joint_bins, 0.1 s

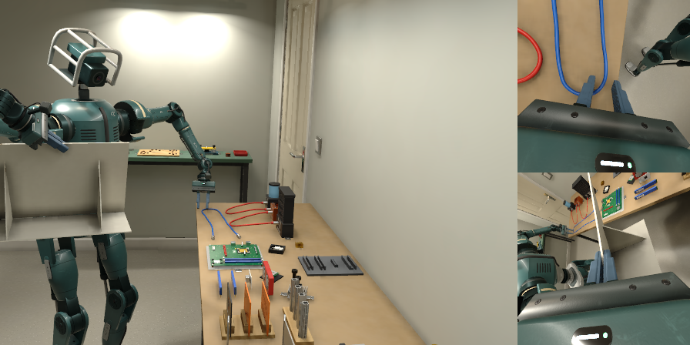R joints 130 70 -119 66 -29 97 -38, 460 -405 466, 12 78 -61, 70 -50 -51, 3. L joints 71 105 -127 91 -35 36 -112, 197 530 24, 27 -37 -89, -80 -60 1, 31. Torso joints 490. Base. Camera 1692 -1263 740, -54 81 -23, 83 56 5

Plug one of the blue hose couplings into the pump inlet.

128 128 128 128 128 128 128 0 119 137 148 138 115 134 143 89 128 128 128 128
